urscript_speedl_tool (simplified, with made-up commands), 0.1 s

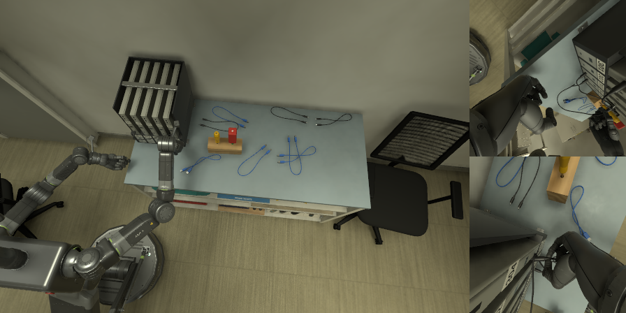R -331 1213 549, -60 63 49, 70 71 -6, 0, tips 16 39 106, 19 55 108, 7 45 62, -10 43 56, -22 42 51. L -549 1250 457, 100 -1 -3, -1 -100 -8, 12, tips 17 -28 106, 18 -66 107, 6 -43 74, -10 -40 66, -21 -39 59. Base. Camera 1354, 1 93 36, 100 -1 0

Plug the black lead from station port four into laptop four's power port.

right: speedl(in_tool([-0.026, -0.003, -0.012, 0.00, 0.00, 0.00]), a=5)
right: rq_move(255)
right: set_thumb([0.000, 0.000, 0.000])
right: set_index([0.000, 0.000, 0.000])
right: set_middle([0.000, 0.000, 0.000])
right: set_ring([0.000, 0.000, 0.000])
right: set_little([0.000, 0.000, 0.000])
left: speedl(in_tool([0.000, 0.000, 0.000, 0.00, 0.00, 0.00]), a=5)
left: rq_move(225)
left: set_thumb([0.000, 0.000, 0.000])
left: set_index([0.000, 0.000, 0.000])
left: set_middle([0.000, 0.000, 0.000])
left: set_ring([0.000, 0.000, 0.000])
left: set_little([0.000, 0.000, 0.000])
set_base([0.000, 0.000, 0.00])
